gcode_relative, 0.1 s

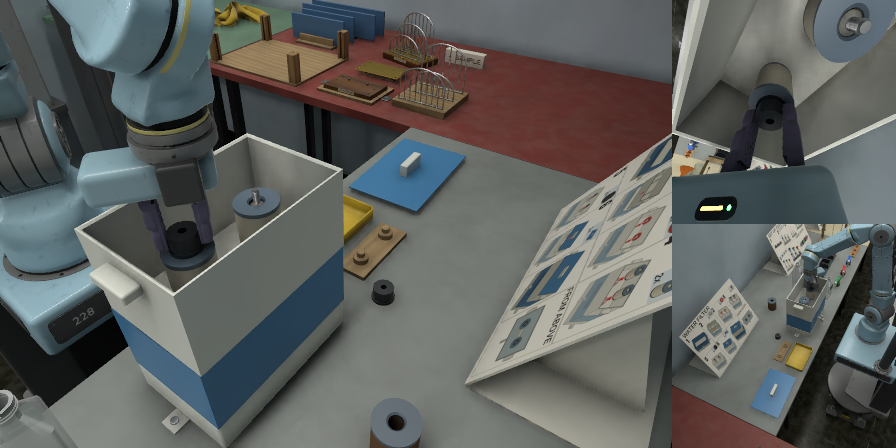R 434 21 235, 0 0 -100, 58 81 0, 28. Camera 756 -162 516, -50 60 -63, 78 63 -2

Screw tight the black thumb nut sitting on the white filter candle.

G91 G1 X1.5 Y-2.8 Z0.0 A0.0 B0.0 C-11.3 S23.0
